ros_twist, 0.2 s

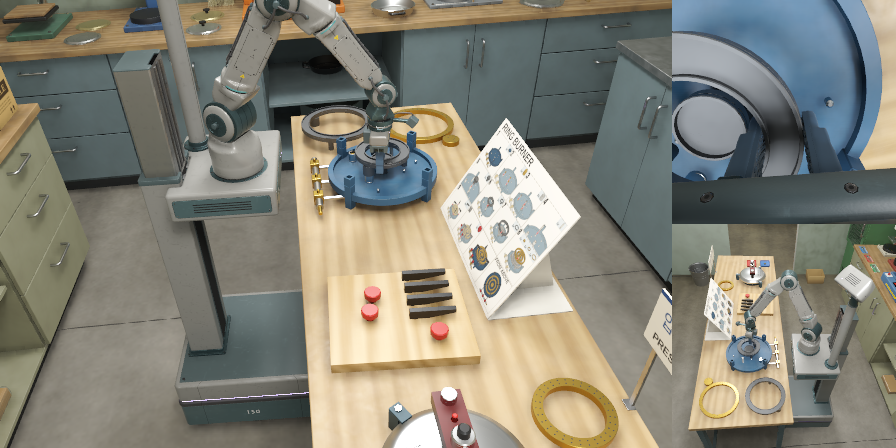R 462 -50 99, 0 0 -100, -20 -98 0, 29. Base. Camera 313 -1391 922, 1 80 -60, 100 -5 -5

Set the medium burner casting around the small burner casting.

twist: {linear: {x: 0.001, y: 0.003, z: -0.019}, angular: {x: 0.00, y: 0.00, z: 0.00}}
gripper: {position: 0.000}
cmd_vel: {linear: {x: 0.000, y: 0.000}, angular: {z: 0.00}}
